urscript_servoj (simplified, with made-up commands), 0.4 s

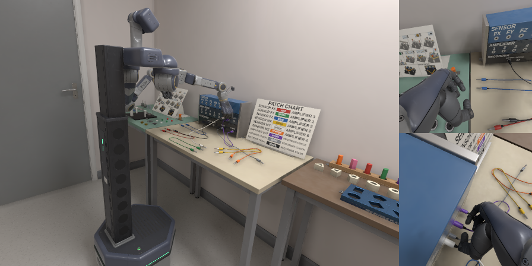R joints -39 92 103 60 -100 -61 79, 661 -127 146, 32 48 -82, 5 -87 -49, 10, tips 16 29 106, 18 64 107, 7 45 65, -10 42 57, -22 41 51. L joints 70 43 -48 117 50 -101 41, 441 293 219, 3 -42 -91, -92 -36 13, 11, tips 17 -29 106, 17 -65 108, 7 -44 74, -10 -40 66, -22 -39 59. Torso joints 614. Base. Camera -509 -1119 496, 65 70 -30, 75 -66 6
right: servoj([-0.6750, 1.5988, 1.8052, 1.0439, -1.7493, -1.0626, 1.3702])
right: rq_move(229)
right: set_thumb([0.016, 0.029, 0.106])
right: set_index([0.018, 0.064, 0.107])
right: set_middle([0.007, 0.045, 0.065])
right: set_ring([-0.010, 0.042, 0.057])
right: set_little([-0.022, 0.041, 0.051])
left: servoj([1.2212, 0.7571, -0.8404, 2.0498, 0.8787, -1.7684, 0.7226])
left: rq_move(227)
left: set_thumb([0.017, -0.029, 0.106])
left: set_index([0.017, -0.065, 0.108])
left: set_middle([0.007, -0.044, 0.074])
left: set_ring([-0.010, -0.040, 0.066])
left: set_little([-0.022, -0.039, 0.059])
set_torso([0.614])
set_base([0.000, 0.000, 0.0000])

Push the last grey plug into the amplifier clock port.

right: servoj([-0.7442, 1.7698, 1.8096, 1.4769, -1.6794, -1.0037, 0.7825])
right: rq_move(224)
right: set_thumb([0.017, 0.028, 0.106])
right: set_index([0.017, 0.066, 0.107])
right: set_middle([0.006, 0.044, 0.074])
right: set_ring([-0.010, 0.040, 0.063])
right: set_little([-0.021, 0.039, 0.059])
left: servoj([0.9952, 0.6977, -0.9990, 2.0863, 0.7351, -1.6528, 0.8180])
left: rq_move(225)
left: set_index([0.018, -0.065, 0.107])
left: set_middle([0.006, -0.044, 0.074])
left: set_little([-0.021, -0.039, 0.059])
set_base([0.000, 0.000, -0.0001])
